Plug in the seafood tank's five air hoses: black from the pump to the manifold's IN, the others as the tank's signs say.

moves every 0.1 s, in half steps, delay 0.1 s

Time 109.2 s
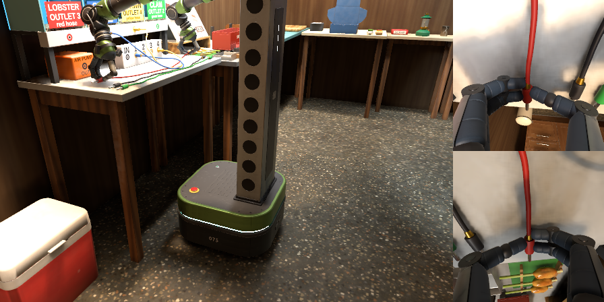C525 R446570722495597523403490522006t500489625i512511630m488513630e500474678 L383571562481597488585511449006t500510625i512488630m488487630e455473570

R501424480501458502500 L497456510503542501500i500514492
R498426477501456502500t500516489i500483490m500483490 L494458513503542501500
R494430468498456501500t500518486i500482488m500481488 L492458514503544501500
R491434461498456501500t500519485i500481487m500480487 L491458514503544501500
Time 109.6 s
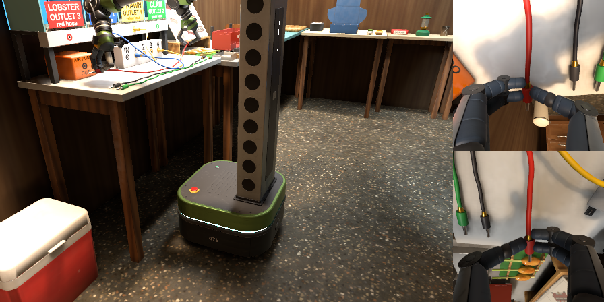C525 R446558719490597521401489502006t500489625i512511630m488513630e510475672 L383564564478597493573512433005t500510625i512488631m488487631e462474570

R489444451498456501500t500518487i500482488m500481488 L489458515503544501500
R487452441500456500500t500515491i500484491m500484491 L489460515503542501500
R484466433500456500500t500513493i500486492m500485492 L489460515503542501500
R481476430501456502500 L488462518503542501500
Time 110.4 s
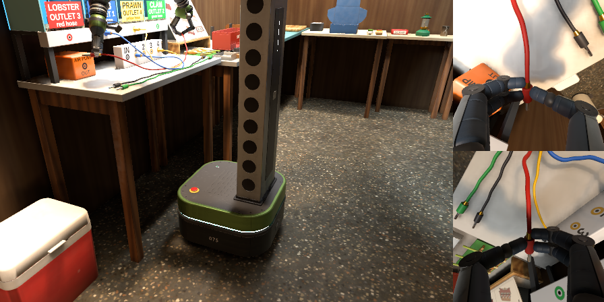C525 R440543698479597512416488447006t500490625i512512631m488513631e521474670 L378549570478597510525515404005t500510625i512488631m488487631e469475569

R463522439498456501500 L480466521503542501500
R459534450498456501500 L480468521503542501500
R454544466498456501500 L476468522503542501500
R451552480498456501500t500514491i500484490m500484490 L475470523503544503500
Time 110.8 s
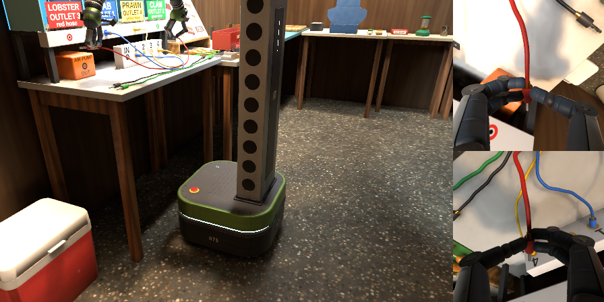C525 R433547687477597505433488427006t500490625i512511631m488513631e519474671 L374543574481597518500518402005t500510625i512488631m488487631e470475569

R453556495498456501500t500516489i500483489m500482489 L473472524503544503500
R455558505499458503500t500518486i500481487m500480487 L471476524503542501500
R459554512499460503500t500519485i500480486 L470482522503538501500
R465548514499466503500m500479486 L473488519503534501500
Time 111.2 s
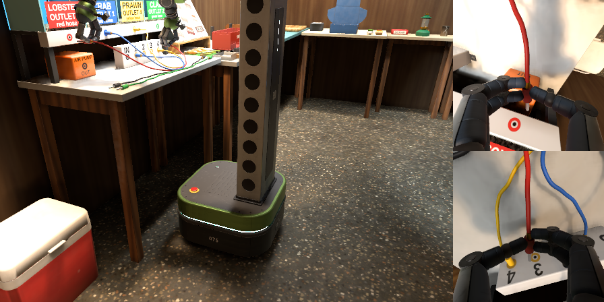C525 R424557685477597498455487412005t500490625i512511631m488513631e512475671 L370539579486596524474519405005t500510625i512488631m488487631e467475569

R475538512499472503500 L479494513503528501500
R482528509501480502500 L484496508503520501500
R491514506500488500500 L491498506503512501500
R496504501t500517489i500483489m500482489
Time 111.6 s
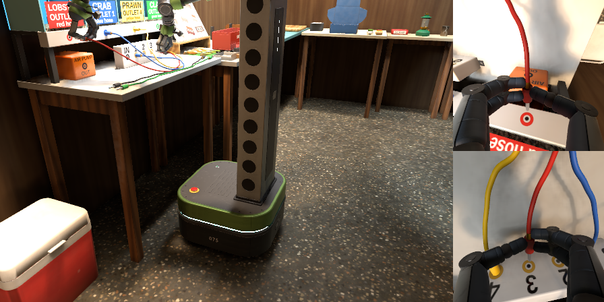C525 R419564687477597493472486405005t500490625i512511631m488513631e507474671 L365537582490596527457520412005t500510625i512488631m488487631e464474570

R500500500t500514492i500485491m500484491
Rt500513492m500485491 L502498499
R502500499501500502500
hold
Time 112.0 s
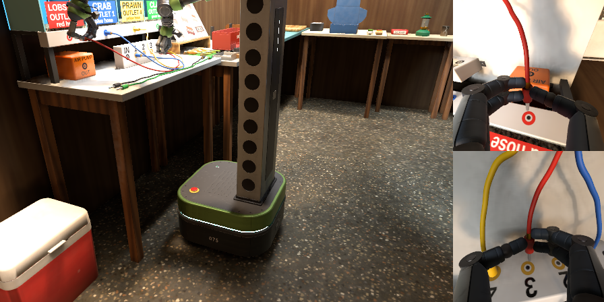C525 R418565687477597492474486404005t500490625i512511631m488513631e506474672 L365537582491596528455521413005t500510625i512488631m488487631e463474570

hold
R488498507499502498500 L485496506499500498500
R474498515499504496500 L469494510
R468496517 L464494512
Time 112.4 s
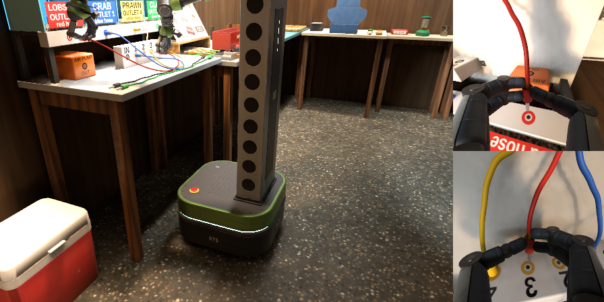C525 R417565688477597492474486405005t500490625i512511631m488513631e505474672 L363537583491596528455521413005t500510625i512488631m488487631e463474570

R471498514 L469498510
R477498511 L476498510
R477498511 L476498510
R472498511 L475498512
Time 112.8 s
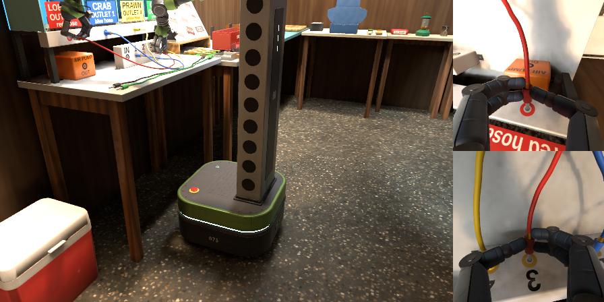C525 R412565690478597492472486405006t500490625i512511631m488513631e499474672 L358537584492596528455521413005t500510625i512488631m488487631e456473571

R467498513 L469498514
R455498518t500515490i500483489m500483490 L458498519t500485490i500516490m500517490
R450500520t500517487i500481487m500481488 L450498520t500483488i500518488m500519488
R445500519t500519486i500479486m500479487 L448498521t500481486i500520487m500520487
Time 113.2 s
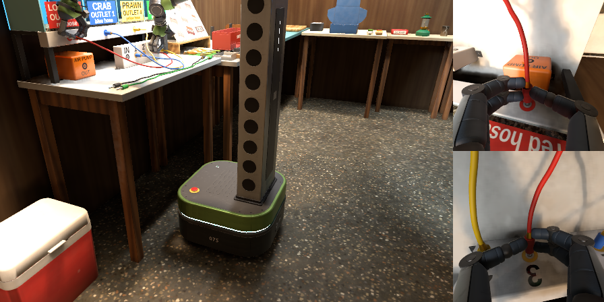C525 R409565692479597492472486405005t500490625i512512631m488513631e493473673 L354537586492596528455521413005t500510625i512488631m488487631e451472572

R440500522 L442498523
R453502516m500479486 L448500520498500501500
R458500514i500479486 Lm500521487
R469500510 L475498512
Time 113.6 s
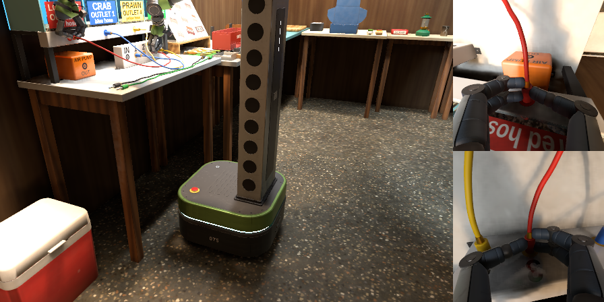C525 R406565693479597492472487405005t500490625i512512631m488513631e488471674 L352537587492596527455521413005t500509625i512488631m488486631e446471573

R483500505 L488498507
R494500502 L499498503
R504500499 L508498499
R506500498 L508498499
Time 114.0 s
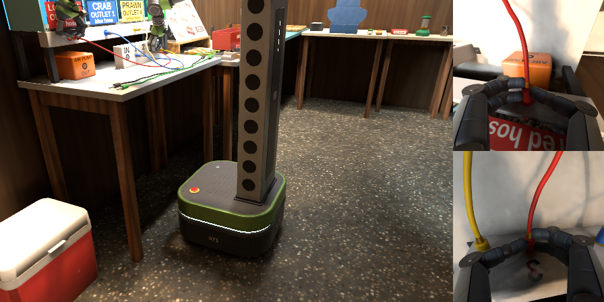C525 R406565693478597492472486405005t500490625i512512631m488513631e490472673 L352537587491596527455520413005t500510625i512488631m488487631e448472573

hold
hold
hold
R501500502t500517488i500482488m500481488 L501498502t500483488i500518488m500518488
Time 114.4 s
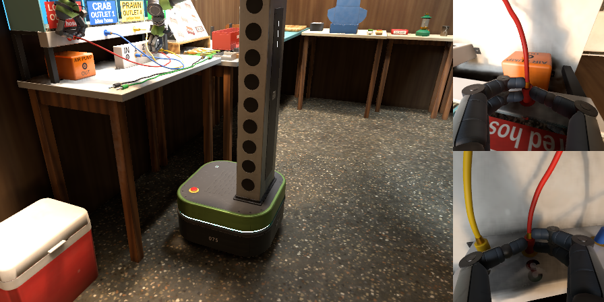C525 R406565692478597492472486405005t500490625i512512631m488513631e492473673 L352537587491596527455520413005t500510625i512488631m488487631e450472572

R501498502t500507496i500492494m500491494 L500496500t500493496i500508494m500509494
R501494502t500494502i500503498m500502498 L500494500t500506503i500497499m500498499
R504490500t500490504i500507499m500506499 L504492499500498500500t500510505i500493500m500494500
R519472499500502500500t500488505i500508499m500507500 L525486488500496500500t500512505i500493500m500494500
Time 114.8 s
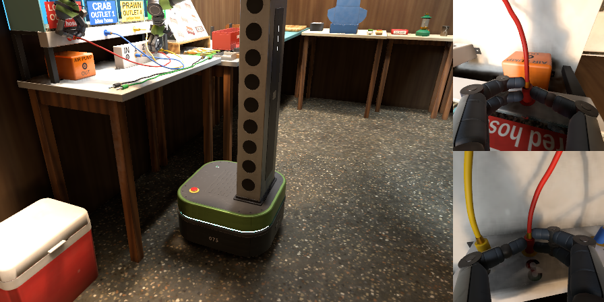C525 R406564692478597492472486405009t500488626i512513630m488514630e493473673 L352536587492596527455521413009t500512626i512486631m488486631e450472572

R537456496500506500500t500492504 L550480478500492500500i500494500m500495500
R552450490500518500500t500497502i500503501m500502501 L564478472498480501500t500503501i500498500m500498500
R559454487500530500500t500501500 L567478474497468499500
R561462487502538499500t500501499i500499500 L565484474497460499500t500499499
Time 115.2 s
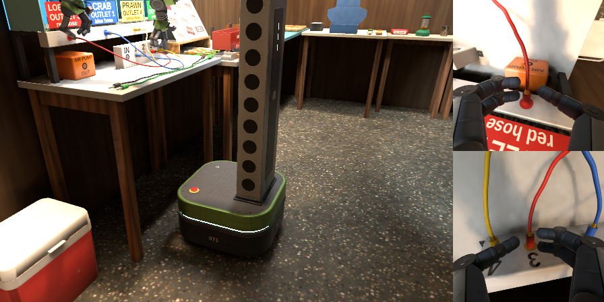C525 R412557692477597494466486407024t500479630i512520630m488520631e500474672 L359533583489596526462520410024t500521630i512480631m488481631e457473571

R561468487502540499500i500499500 L561490474497456499500
R561472487502540499500 L560496472497454499500
R565474490499540498500 L557502471497454497500
R567478495499540498500 L559508470497454497500
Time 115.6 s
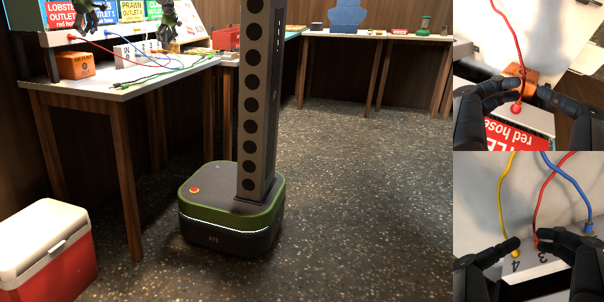C525 R423552689477597501445487418023t500480629i512519631m488519631e509475671 L370532578483596521488519403023t500520629i512481631m488481631e466474570

R570484503500542500500 L558512468497456497500
R571490511502542499500 L557518469496456500500
R569496518502542499500 L554524468496456500500
R565500524499540498500 L550530468497454499500
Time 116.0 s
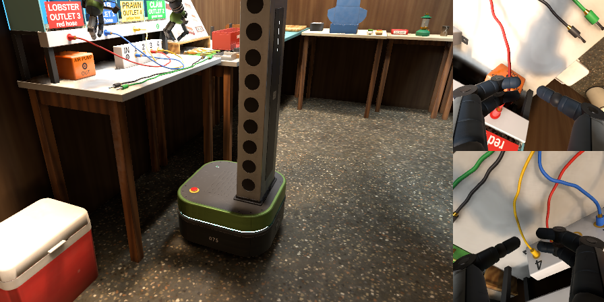C525 R435549690478597507426488434023t500480629i512519631m488519631e518474671 L380534572479597514515517403023t500520629i512481631m488481631e473475568

R562506532499540498500 L546534469497454499500
R559510535499540498500 L544538470497454499500
R557512540502542499500 L542542471497456497500
R557514540502542499500 L540542469497456499500
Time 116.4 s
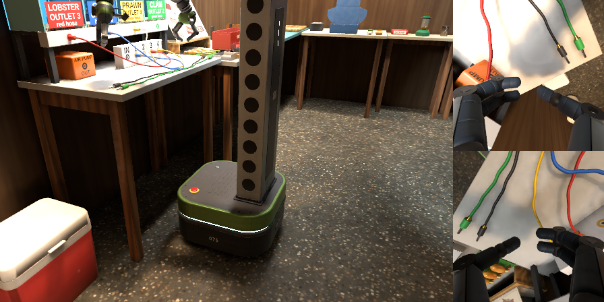C525 R446550695481597512412488455023t500480629i512519631m488519631e524474670 L387540566477597506542515410023t500520629i512481631m488481631e478474568

R555516541502542499500 L540544469497456499500
R553518542502540499500 L538546472497454499500
R551522542502540499500 L537548473497454499500
R547528544502540499500 L534550476497456497500
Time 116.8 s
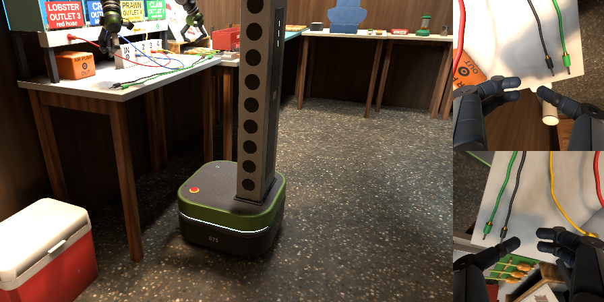C525 R455553703485597517403489478023t500480629i512519631m488519631e526473668 L394549561477597498565514425023t500520629i512481631m488481631e479474568

R543532543502542499500 L530552478497456497500
R538540541502542499500 L523556482496456500500
R532544539502540499500 L518558486496456500500
R524548534500536500500 L511556489497458499500
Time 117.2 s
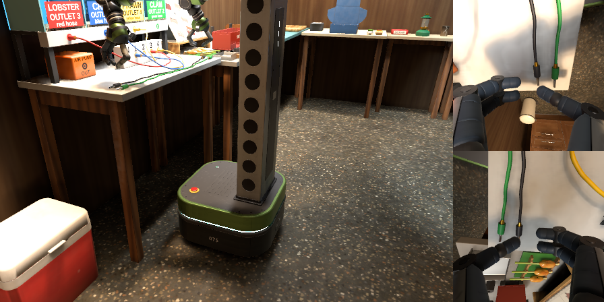C525 R463559710490597521401489503023t500480629i512519631m488519631e525474666 L399558557480597490583511445023t500520629i512481631m488481631e478474568

R515544528500532500500 L506550493497462499500
R508536520500526500500 L503540497500472500500
R505528513501520497500 L502528499500480500500
R504516505 L502516499500488500500
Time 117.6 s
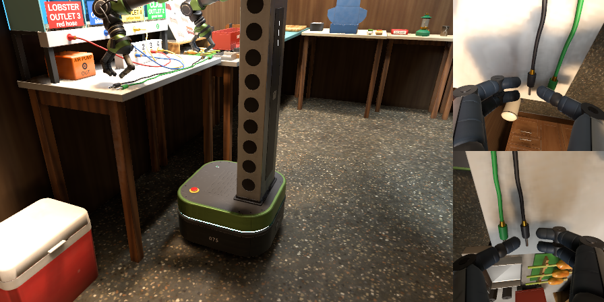C525 R465567715494597522403489522023t500480629i512519631m488519631e520474667 L400567556483597485593510464023t500520629i512481631m488481631e472475569

hold
hold
hold
R499510498501498502500 L501510502500506500500
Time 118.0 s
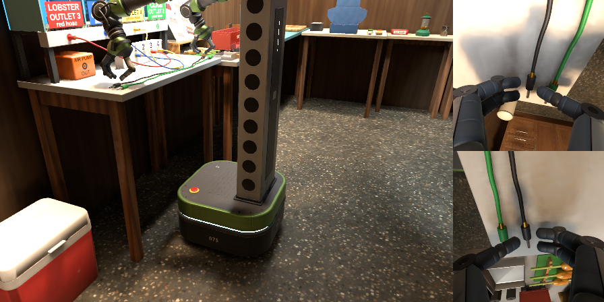C525 R466568716496597523404490525023t500480629i512519631m488519631e518474668 L400568556484597484594510468023t500520629i512481631m488481631e470475569

R496520495499494503500 L497520503500510500500
R494524496 L497526503
R495522498 L495524504
R492518501 L494520502
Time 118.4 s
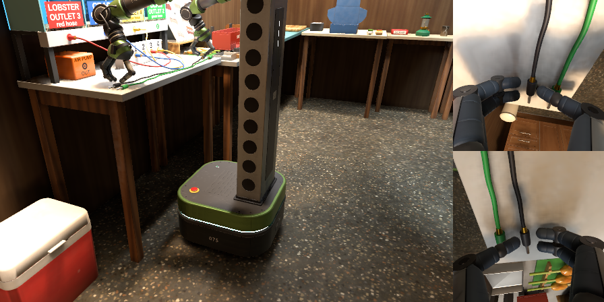C525 R465571715495597522403489523023t500480629i512519631m488519631e517474669 L399571556483597485593510464023t500520629i512481631m488481631e468475569

R490514502 L493514503
R488510503 L494510502
R490510502 L496508501
R494510500 L498506501
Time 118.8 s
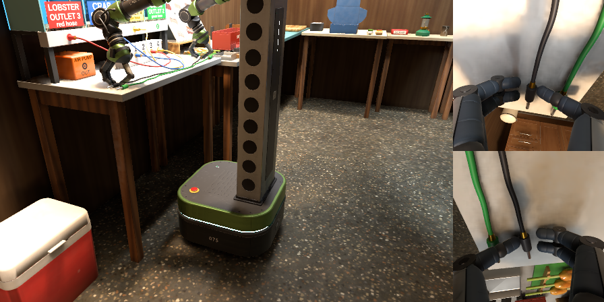C525 R463574716494597522403489523023t500480629i512519631m488519631e514475670 L398575557483597485593510463023t500520629i512481631m488481631e465474569

R498508501 L500506500t500500501
Rt500500501
hold
Rt500499502 Lt500501502
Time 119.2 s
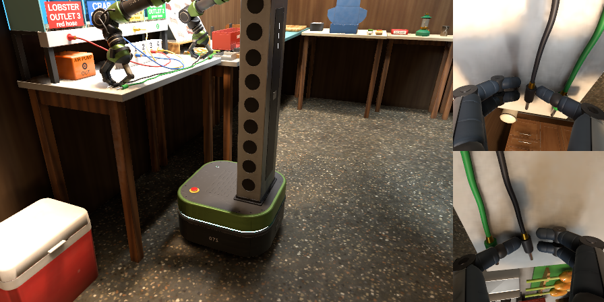C525 R463575716495597522403490523022t500481628i512519631m488519631e513475671 L398575557483597485593510463022t500520628i512481631m488481631e464474569

Rt500499503
Rt500498503
Rt500502502i500496500m500496500 Lt500498502i500504500m500504500
Rt500504501i500495500m500495500 L498506501t500497501i500505500m500505500
Ri500495500m500495500 Lt500496501i500505500m500505500
Rt500504501i500495500m500495500 Lt500496501i500505500m500505500
Rt500498502i500495500m500499500 Lt500497501i500505500m500505500
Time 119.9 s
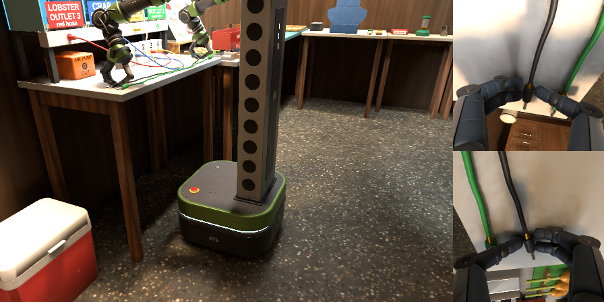C525 R463575716495597522403490523014t500484628i512515631m488516631e512475671 L398575557484597485593510463015t500516628i512485631m488485631e464474569

Rt500498501i500495500 Lt500502501i500505500m500500499
Rt500499501i500500499m500498499 Li500505500m500500499
Rt500502500i500499499m500497498 Lt500501501i500500499m500502499
Rt500504499i500498499m500496498 Lt500498500i500500499m500504499
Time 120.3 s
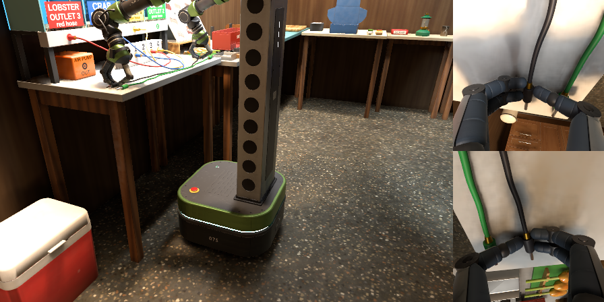C525 R462575716494597522403489523012t500484628i512512631m488515631e512475671 L397575557483597485593510463011t500516628i512489631m488486631e464474569

Rt500505498i500497498m500495498 Lt500495499i500501499m500505499
Li500503498m500505498
hold
Rt500503499 Lt500496499
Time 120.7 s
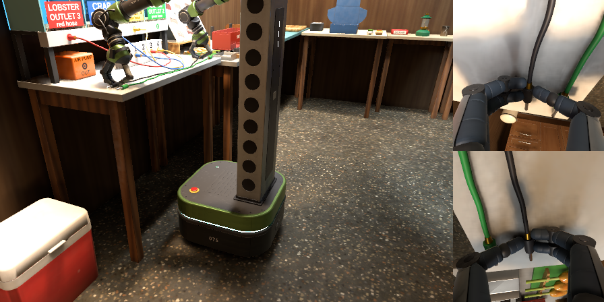C525 R462575716494597522403489523010t500486627i512511630m488513630e512475671 L398575557483597485593510463009t500514628i512489630m488487631e464474569

hold
hold
R500492500t500509496i500493497m500492496 L502494499t500490495i500508496m500509496
R501482497t500517489i500487493m500485492 L502480499t500483488i500514492m500516491
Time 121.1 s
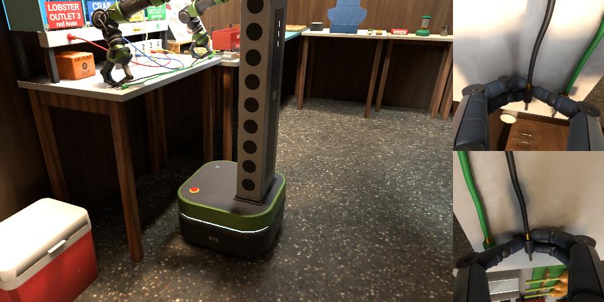C525 R462575716494597522403489523009t500486627i512511630m488513630e512475671 L398575557483597485592510463009t500514628i512489630m488487630e464474569

R497466488500492500500t500520485i500484490m500483489 L504454499t500478482i500519488m500520487
R494452474501484502500t500516489i500486492m500485492 L504432499500502500500t500480484i500518489m500519488
R492444462501472502500t500514491 L496430500497512499500t500484489i500515491m500516490
R489440455501464502500t500513492 L486444503495522498500t500486492i500515491m500516491
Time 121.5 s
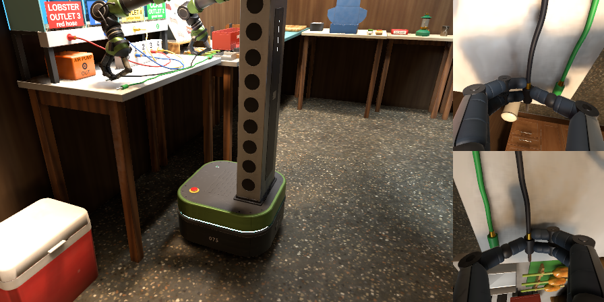C525 R461569713493597522402489517006t500489625i512512630m488513630e516475669 L398567557483597485592510463005t500510625i512489630m488487631e468475569

R484442453500460500500t500514491i500485491m500484491 L479464506492532497500t500484490i500517490m500518490
R478444449498458501500 L476480510490538495500t500482488i500518488m500519488
R471450447498458501500t500512493i500487492m500486492 L476490510490542495500t500481486i500519487m500520487
R469456443498458501500t500510496i500489494m500488494 L478494511490544495500i500520487m500521486
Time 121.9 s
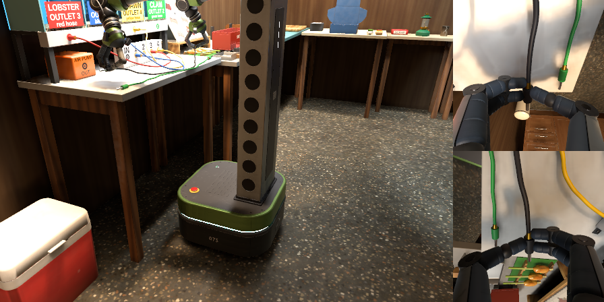C525 R458559705487597519401489493006t500489625i512511630m488513631e524474667 L394561558482597483583506445005t500510625i512489631m488487631e469475569

R465462443498458501500t500507497i500491495m500490495 L480496508490544495500
R463466439498458501500t500505498i500493496m500492496 L480496508490544495500
R461472438499458503500t500503499i500495497m500494497 L480498508490542495500
R456476438499458503500t500501501i500497498m500496498 L478500509491542495500
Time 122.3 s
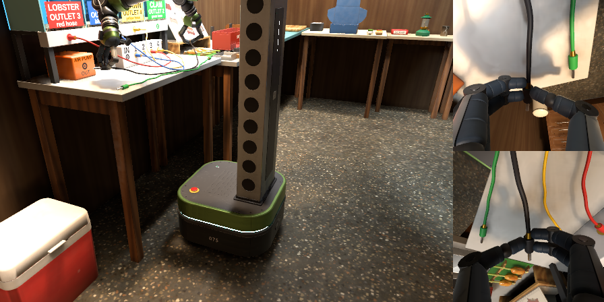C525 R451552694483597515406488468007t500488627i512511631m488513631e526473669 L390560560480596482566500425005t500510625i512489631m488487631e468475569

R455480440499458503500 L478502509491542495500
R455480440498458501500 L478502509490544495500
R454482438498458501500 L480502508490544495500
R454482438498458501500t500504498i500496498 L480502510490544495500
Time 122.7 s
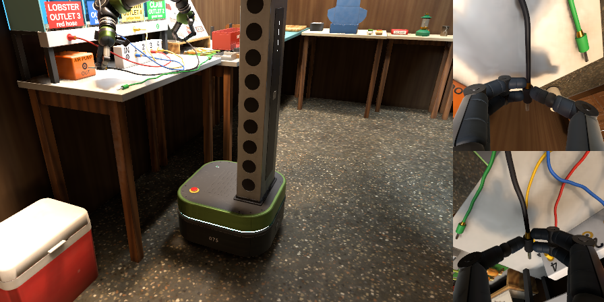C525 R442549684479597509418487445009t500486629i512512631m488513631e525474671 L385561561479596482544493410005t500510625i512489631m488487631e467475570

R453486441499458503500m500495498 L482502509490542495500
R449490443499458503500t500505497i500495497m500495497 L480502510490542495500
R443500449498458501500 L480504510490542495500
R440510457498458501500 L480504510491544495500
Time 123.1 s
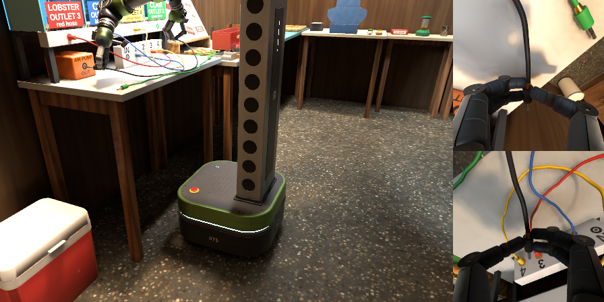C525 R434546674476597504432486428009t500487628i512511631m488513631e519474672 L382561563478596482522487403005t500510625i512489631m488487631e467475570

R438524468498458501500t500506497i500494497m500494497 L480504510491544495500
R439536481499458503500 L480502510490544495500
R442546490499458503500t500507496i500493496m500493496 L481502512490542495500
R443550492499460503500t500508496m500492496 L482502514490542495500
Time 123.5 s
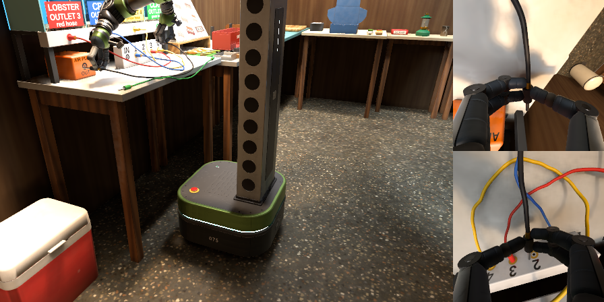C525 R422551668476597496456486411008t500487628i512511631m488513631e511475671 L378562565476595482491480402005t500510625i512489631m488487631e467475570

R440548474501468502500 L482504514490542495500
R436544452501480502500t500508496i500492496 L482504516490542495500
R438530424500490500500t500509495i500492495m500491495 L475506525492540497500
R444518406i500491495 L473506541494534496500
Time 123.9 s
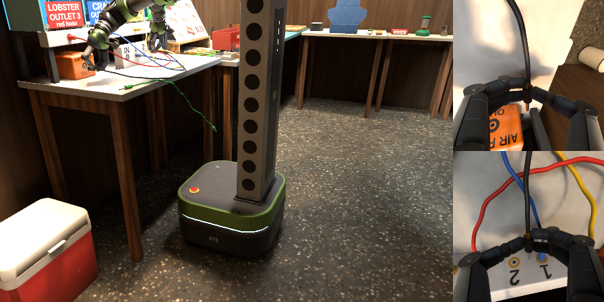C525 R411560663477597492473486405008t500488628i512511631m488513631e500474669 L374563568474595483467474409005t500510625i512489631m488487631e467475570

R453512402t500509495m500490495 L483506560495522498500
R462514410t500510494i500490494 L501506575497510499500
R473516431m500489494 L513506572
R484516453t500511494 L518506557
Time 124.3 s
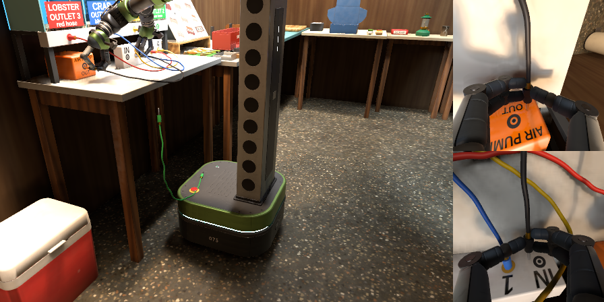C525 R402563646477597492473486405007t500488627i512511631m488512631e485470662 L372564578474595483455472415005t500510625i512489631m488487631e464474572

R492512475t500511494i500489494 L513502533
Ri500489493m500488493 L508500516
Rt500511493i500488493
Rt500512493
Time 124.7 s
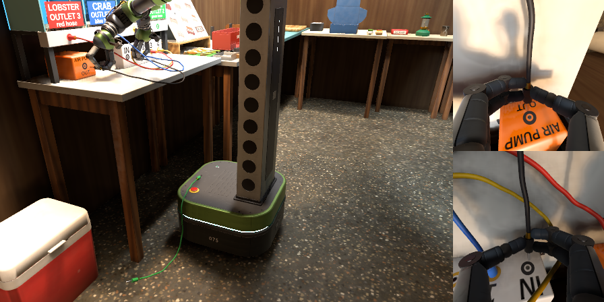C525 R400565642477597492473485405006t500489627i512511631m488512631e479468658 L373565584474595483455472415005t500510625i512489631m488487631e463474573

Ri500487492m500487492
Rt500513492
hold
R495498504 L494498502
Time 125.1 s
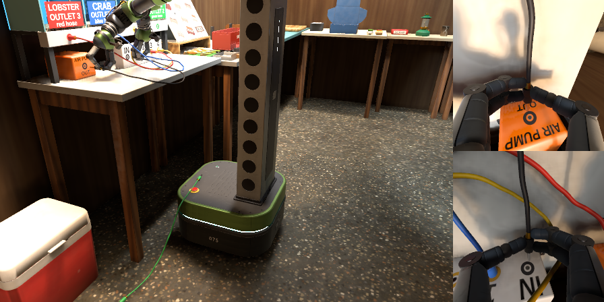C525 R400565642477597491473485405006t500489626i512511631m488512631e479468658 L373565584474595484455473415005t500510625i512489631m488487631e463474573

R479498513502502499500t500513491i500486491m500485491 L479496506501496502500
R468498517501502497500 L467496509501494504500
R467498515t500514491i500485491 L467496509
R475498512 L471498509
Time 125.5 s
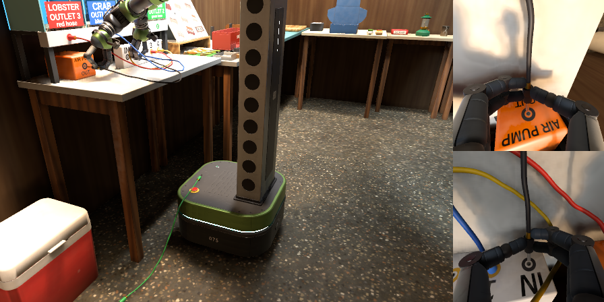C525 R396565644478597492472486405006t500489626i512511631m488512631e475466657 L370565585473595484457473414005t500510625i512489631m488487631e460474575

R477498511 L474496510
R474498510t500515490i500484489m500484490 L473496513
R470498512t500514491i500485490 L467496513
R460498514t500516489i500483488m500483489 L461498515
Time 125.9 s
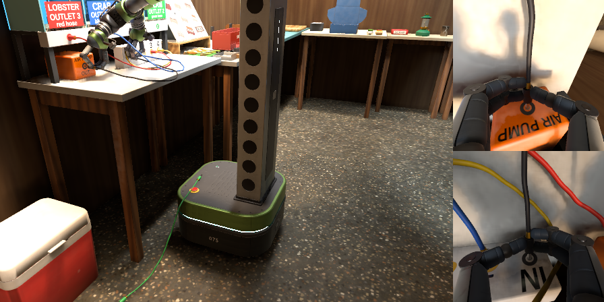C525 R393565645478597492472486405005t500490626i512511631m488513631e470463657 L365565587472594483458472414005t500510625i512489631m488487631e455473577

R449498518m500482489 L452496519
R447500519 L442496523
R442500521t500516489i500482488 L442496523
R447500519t500517488m500481488 L439496524
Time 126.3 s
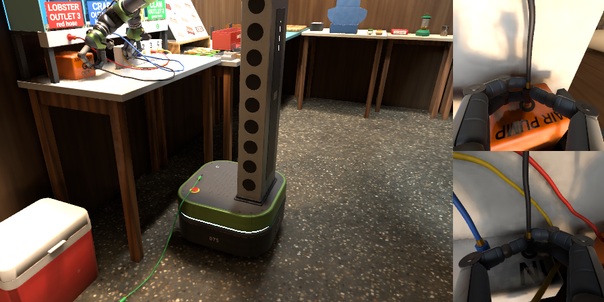C525 R388565647478597493473486405005t500490625i512512631m488513631e462458655 L363565587472594482458471414005t500510624i512489631m488487631e449471580

Ri500481488 L439496524
R459500512 L448496520
R473500508 L473502508
R486498503t500517488i500480488m500479488 L489500504
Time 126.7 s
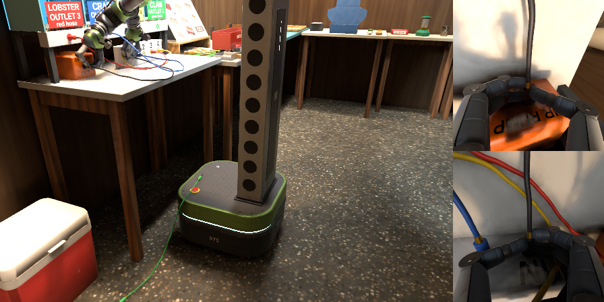C525 R388565647479597493473487405006t500490624i512512630m488513630e454452654 L360564588471594482459471414005t500510624i512489631m488487631e445470582

R497498499 L500500500
R504498499t500518487i500479487m500479487 L507500497
R504498499
hold
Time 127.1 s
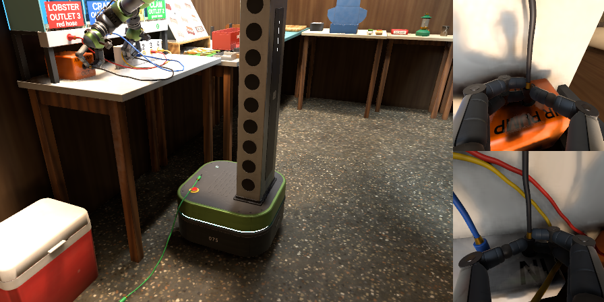C525 R388565647478597493472486405005t500490624i512512630m488513630e463460656 L361565588470594483459471414005t500510625i512489631m488487631e449471580

hold
hold
R500498500500500500500t500518488i500480488m500480488 L500498500501500497500t500482487i500519487m500519487
R500498500t500509495i500489493m500488493 L498496501500500500500t500490494i500510492m500511492
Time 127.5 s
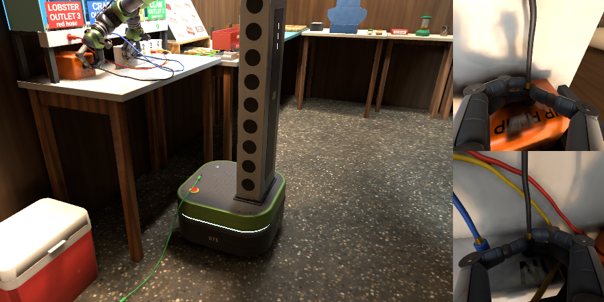C525 R388565647478597492472486405005t500490625i512512631m488513631e464460656 L361564588471594483458471414005t500510625i512489631m488487631e450472580

R501496502t500497502i500501498m500500498 L499494503t500503502i500498498m500500498
R504490500t500490505i500507500m500506500 L503488501502500499500t500510505i500492500m500494500
R520472501500502500500t500489505i500508500m500507500 L519472499503498497500t500511505i500491500m500493499
R542452498500506500500t500489504i500507500m500507500 L536456492504494499500t500510504m500493500
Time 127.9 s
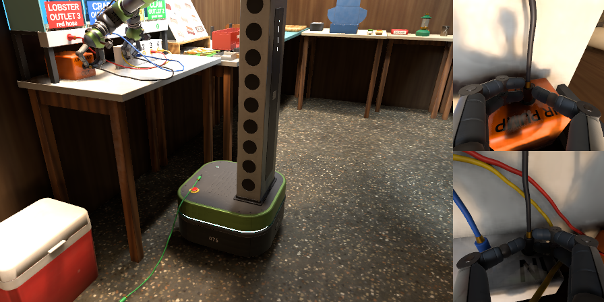C525 R388564647478597493472487405013t500485628i512515630m488515630e465461656 L361564588469594483459471413014t500516628i512485630m488485631e451472579

R571442496500518500500t500496501i500503500m500506500 L549450487506482500500t500503501i500497500m500497500
R590442495500532500500m500504500 L555454482509470501500
R602448496500542500500t500502500m500501501 L558464479510462503500m500501500
R606456501499544498500m500498500 L557470475510458503500
